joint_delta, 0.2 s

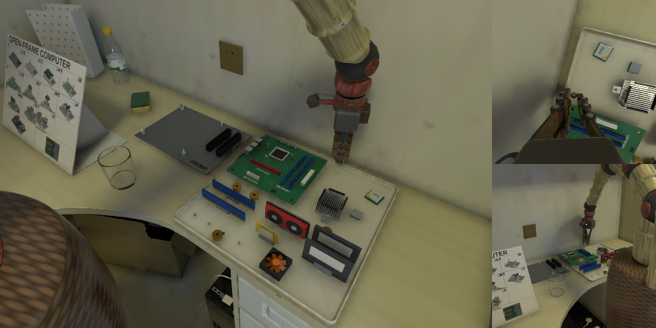R joints 38 52 24 58 3 36 51, 650 -472 852, 14 -8 -99, -99 0 -14, 13. Torso joints 313. Base. Camera -2 -407 1379, 70 21 -68, 29 -96 0

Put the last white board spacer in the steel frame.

R452464520539488481557496 B500500500
